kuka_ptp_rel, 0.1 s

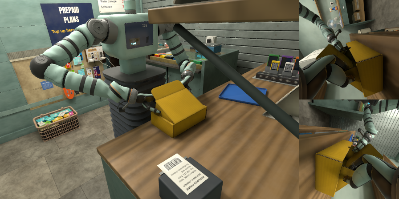R joints 27 71 -61 119 -48 -5 47, 418 -178 948, 82 18 -54, -12 98 15, 0, tips 10 31 102, 17 40 103, 4 43 104. L joints 13 25 -37 115 47 -42 -59, 420 12 949, 81 -22 -55, 15 97 -16, 0, tips 11 -32 103, 17 -41 104, 4 -44 102. Torso joints 339. Base. Camera 908 -609 1311, -72 55 -43, 63 77 -6

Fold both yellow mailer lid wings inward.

R: PTP_REL {A1 1.49, A2 0.52, A3 -1.65, A4 0.33, A5 1.33, A6 -0.98, A7 0.49}
R: SET_thumb({thumb_x -1.1, thumb_y -3.3, thumb_z 0.7})
R: SET_index({index_x 0.1, index_y 3.7, index_z 1.6})
R: SET_middle({middle_x 0.0, middle_y 1.5, middle_z 0.1})
L: PTP_REL {A1 0.35, A2 0.11, A3 0.07, A4 0.13, A5 0.54, A6 -0.79, A7 0.57}
L: SET_thumb({thumb_x -1.1, thumb_y 3.2, thumb_z 1.0})
L: SET_index({index_x 0.1, index_y -3.2, index_z 1.5})
L: SET_middle({middle_x 0.0, middle_y -1.2, middle_z 0.5})
